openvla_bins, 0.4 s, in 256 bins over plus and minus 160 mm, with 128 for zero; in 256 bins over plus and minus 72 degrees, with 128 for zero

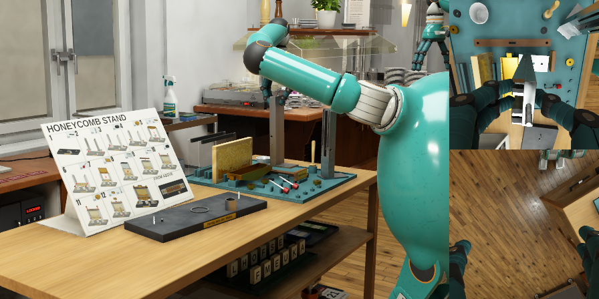R 740 -297 2060, 1 98 19, -91 9 -41, 126, tips 0 -75 146, 12 74 147, -12 74 147. L 174 -162 1919, 0 98 20, 79 13 -61, 18, tips 0 17 144, 12 -18 146, -12 -18 146. Base. Camera 480, 0 -98 -19

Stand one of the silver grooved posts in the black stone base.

128 128 128 128 128 128 255 128 128 128 128 128 128 128 128 128 116 132 83 128 121 127 6 128 128 129 128 128 128 128 129 128 128 128 128
